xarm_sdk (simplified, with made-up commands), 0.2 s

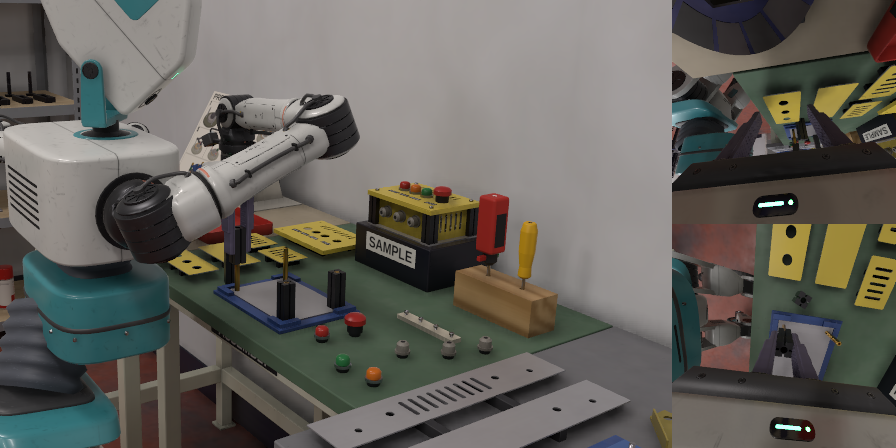R 339 57 102, 0 0 -100, 100 4 0, 24. L 314 304 56, 3 -70 -71, 100 4 0, 85. Base. Camera -399 -1337 598, 55 79 -27, 83 -56 3
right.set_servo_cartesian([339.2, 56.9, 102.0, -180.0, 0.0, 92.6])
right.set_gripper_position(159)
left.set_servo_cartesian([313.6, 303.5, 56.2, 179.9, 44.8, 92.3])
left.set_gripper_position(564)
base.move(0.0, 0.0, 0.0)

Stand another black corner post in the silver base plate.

right.set_servo_cartesian([339.2, 56.9, 73.0, -180.0, 0.0, 92.6])
right.set_gripper_position(0)
left.set_servo_cartesian([314.0, 303.3, 56.1, 180.0, 44.8, 92.3])
base.move(0.0, -0.1, 0.0)
